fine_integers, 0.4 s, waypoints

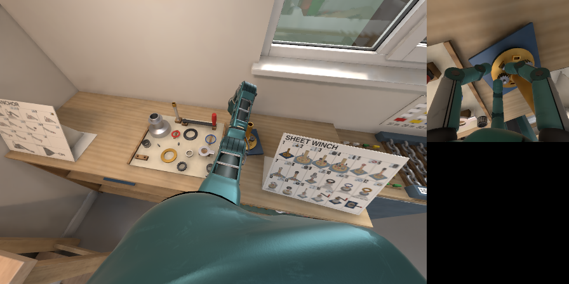R 560 -341 101, -14 -18 -97, -94 -29 18, 27, tips 0 -21 152, 19 11 152, -19 11 152. Base. Camera 97 -24 704, 53 -19 -83, -33 -94 0
55962,-34136,10110,23531,-17241,-110,2659,0,-2106,15221,1906,1100,15205,-1880,1086,15235,0,0,0

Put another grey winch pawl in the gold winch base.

56768,-33362,12110,24172,-13742,1853,1686,0,-1642,15033,1366,820,14973,-1282,700,15001,-3,0,-8
